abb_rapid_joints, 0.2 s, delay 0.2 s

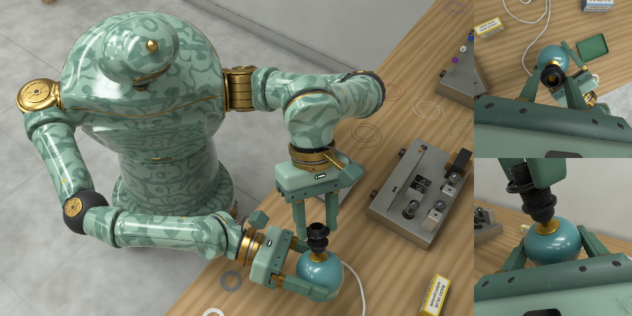R joints 112 -16 -70 59 -147 20 4, 707 311 116, 47 88 0, 81 -43 40, 83. L joints 156 46 -84 88 141 -132 100, 657 294 201, 46 8 -88, 19 -98 1, 43. Torso joints 14. Camera 980 115 839, -60 8 -80, 13 99 1
T_ROB_R: MoveAbsJ [112.0,-16.0,-69.9,59.0,-147.2,19.9,3.6], vmax, fine, tool0;
T_ROB_R: g_MoveTo 82.8;
T_ROB_L: MoveAbsJ [156.4,46.4,-84.5,88.4,140.9,-132.4,100.5], vmax, fine, tool0;
T_ROB_L: g_MoveTo 42.7;
Set_torso [13.7];

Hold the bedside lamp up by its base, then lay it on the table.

T_ROB_R: MoveAbsJ [112.1,-16.0,-69.8,59.0,-147.3,20.0,3.6], vmax, fine, tool0;
T_ROB_R: g_MoveTo 72.8;
T_ROB_L: MoveAbsJ [154.9,46.8,-84.0,89.1,139.2,-131.3,99.9], vmax, fine, tool0;
T_ROB_L: g_MoveTo 32.7;
